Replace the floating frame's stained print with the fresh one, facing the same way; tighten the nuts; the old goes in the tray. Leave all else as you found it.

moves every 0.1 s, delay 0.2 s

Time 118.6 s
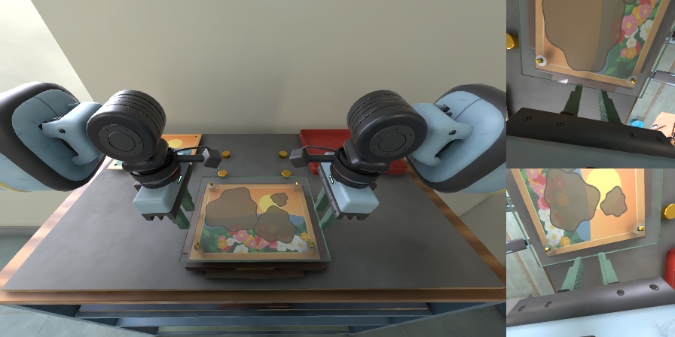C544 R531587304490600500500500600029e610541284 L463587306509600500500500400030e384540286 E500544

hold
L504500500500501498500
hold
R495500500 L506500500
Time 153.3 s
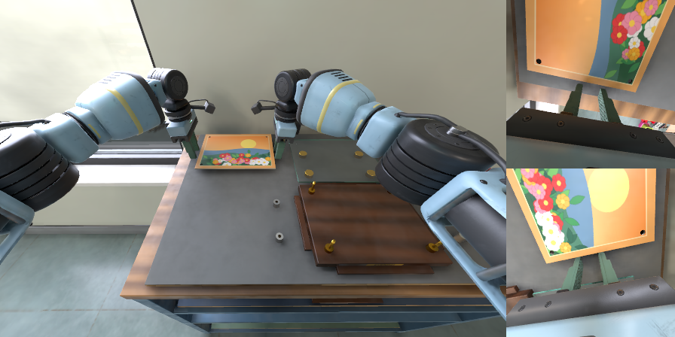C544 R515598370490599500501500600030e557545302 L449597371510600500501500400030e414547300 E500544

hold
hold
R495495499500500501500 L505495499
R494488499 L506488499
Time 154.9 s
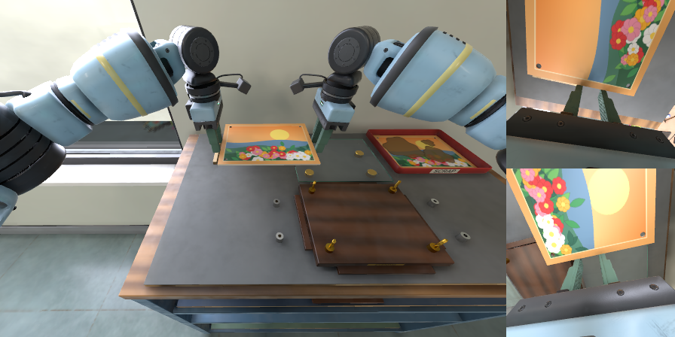C544 R539576348492600501501499600030e595536293 L475575350508600500501500400030e415538300 E500544

R534500467 L545499466
R534499467 L545499466
R535500466 L545500465
R535500466 L545499465
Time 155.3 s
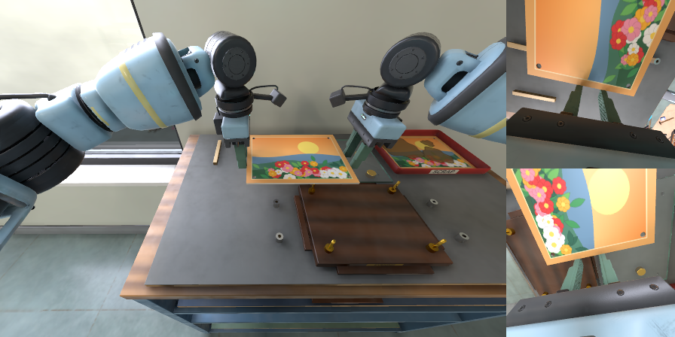C544 R556576334492600501501499600030e614539281 L492576336508600500501500400030e422538301 E500544

R535500467499500502500 L545499466
R534500467 L545499466501501498500e530495499
R534500467 L544499467
R532499468 L542499468
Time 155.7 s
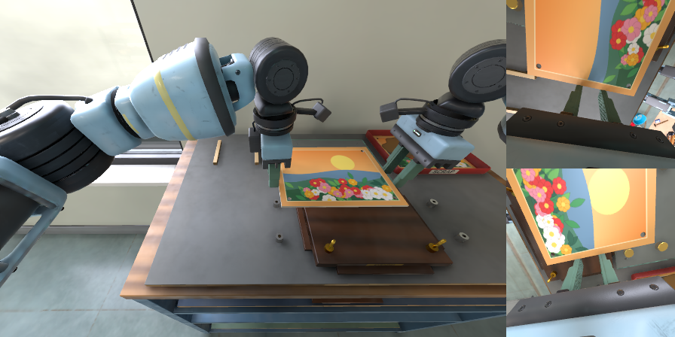C544 R573576320492600501501499600030e628541265 L510576322508600499501499400030e433539302 E500544

R525500475 L535500474
R516500482 L526499481
R505500491 L515499490
R498500497 L508499496
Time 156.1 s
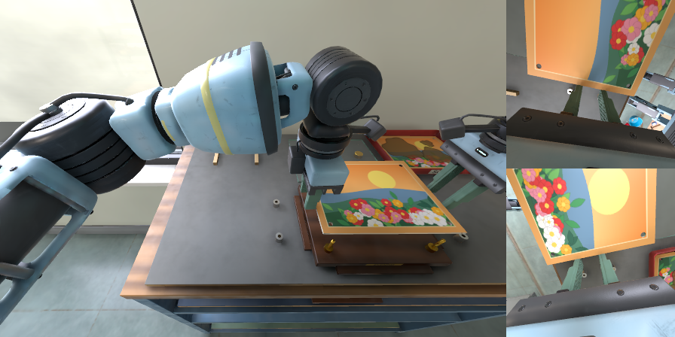C544 R589577307492600501501499600030e637542248 L525576309508600500500500400030e446537301 E500544

hold
hold
hold
hold
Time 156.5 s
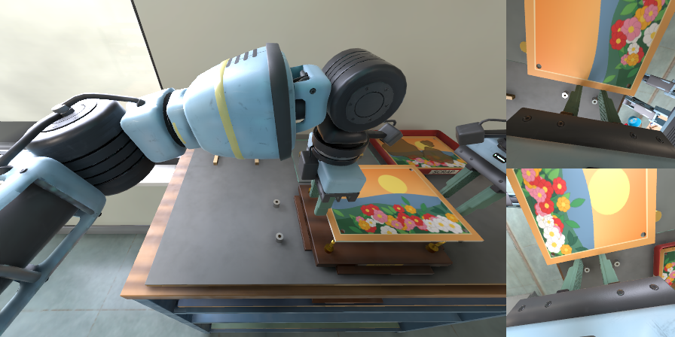C544 R591577305492600500501500600030e638543244 L528576307508600500500500400030e449537300 E500544

hold
R495507501500499503500 L505506499500499498500
R495514502 L504513499
R495520501 L504519499
R495522500 L504521499
R495518500 L505517499
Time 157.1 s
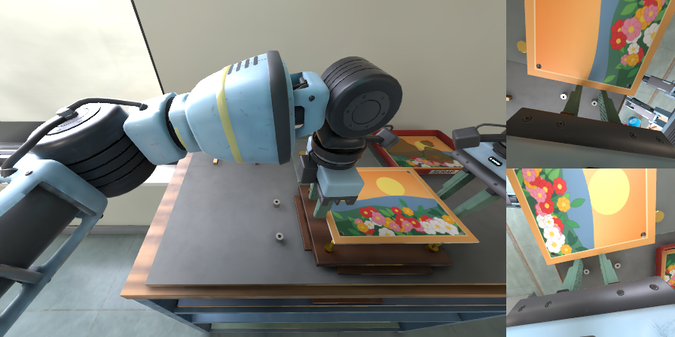C544 R591580305491600500501500600030e638543244 L528579307508600500501500400030e449539301 E500544

R495512500 L505511499
R495506500 L505505499
hold
hold
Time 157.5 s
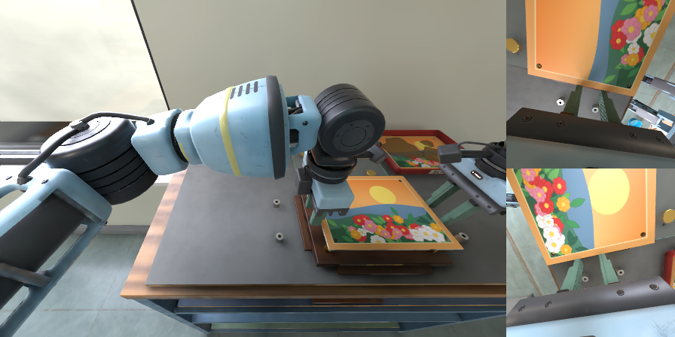C544 R591587306491600501501500600030e639545243 L528585307508600500501500400030e448543301 E500544

hold
R495503499 L505502498
R495507499 L504506498
R495511499 L504510498e498503500
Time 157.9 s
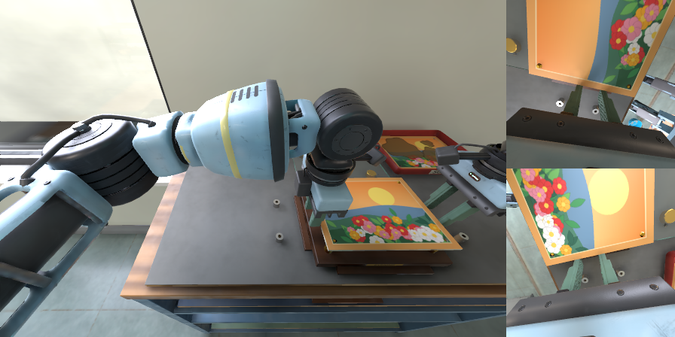C544 R591587306491600500501500600030e639545243 L528587307508600500501500400030e448543301 E500544

R495513499 L505514499
R496512500 L505512499
R495510499 L504509498
R495505499
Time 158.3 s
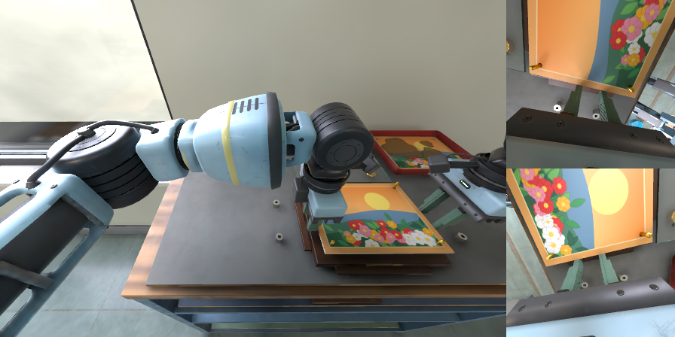C544 R591593306491600501501500600030e639546242 L528592307508600500501500400030e447545301 E500544

L505502499
L505500499
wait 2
R498500500 L503499499
R500500500 L501499499
R503499499 L497498499
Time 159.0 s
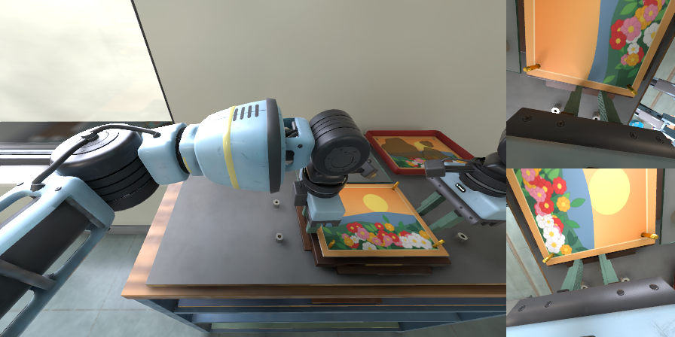C544 R591594306491600501501499600030e639547242 L528594307508600500501500400030e447546301 E500544

R506497499 L495496499
R505492500 L496492500
R502486500 L498486500
R500478500 L499478500
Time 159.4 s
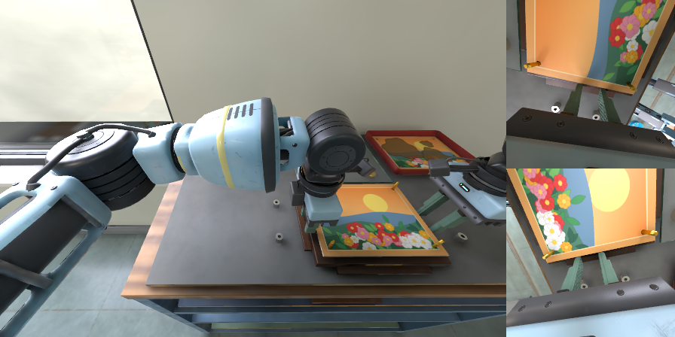C544 R592594306490599500501500600030e639547241 L527593307509600500501500400030e445546302 E500544

R498473500 L497474500
R489476498500500499500 L482476498
R478483496500500498500e495493514 L464482496500500502500e468490503
R471490495500500498500 L454490496e459494502
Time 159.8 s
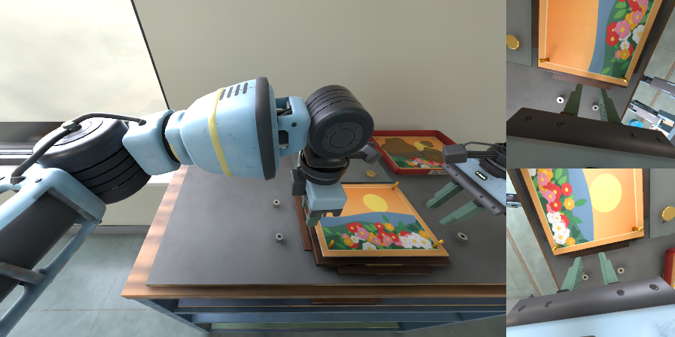C544 R592585306489599501501499600030e639545242 L526584307510600500501500400030e445542302 E500544

R468495494500500498500 L451497495500500502500e456500500
R467499494499500498500 L451499495499501502500e454501497
R468500495499500498500 L451500495499501502500
R468500495500500498500 L450500495500500502500
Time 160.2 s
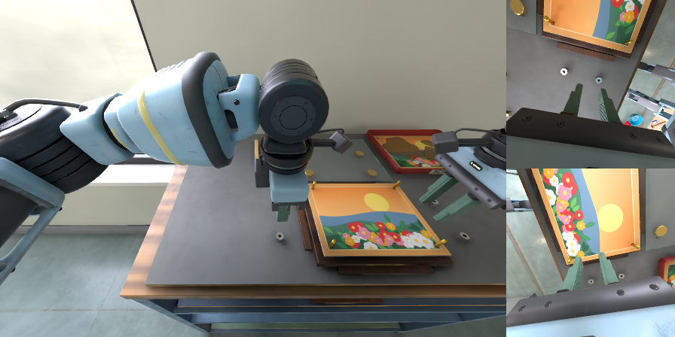C544 R581579303492600501501499600030e637542248 L507578304508600501501501400030e428539302 E500544

R468500494 L450501495500500502500
R468500494500500499500 L451500495499500502500
R467500494500500498500 L451500495499500502500e455499482
R467500494500500498500 L451500495499501502500e456490478
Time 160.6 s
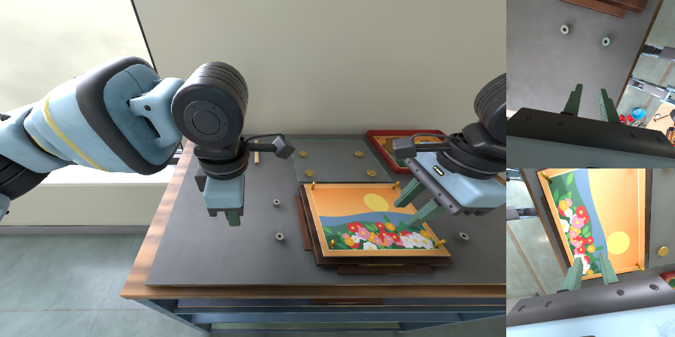C544 R567579301495600500501500600030e632541259 L486578302505600501500501400030e408541298 E500544

R468500494500500498500e481494525 L450500494499500502500e455490474
R471501494 L451500494500500502500e459496472
R475500495500500499500 L455500495500500502500
R481501497 L464503496499500502500
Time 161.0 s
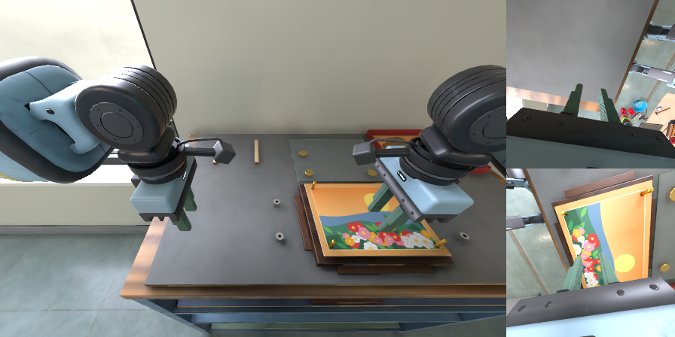C544 R553579298498600500501500600030e624539270 L463578300503600500500500400030e388538289 E500544

R487501498500500499500 L476504498
R494502499 L488503499
hold
hold
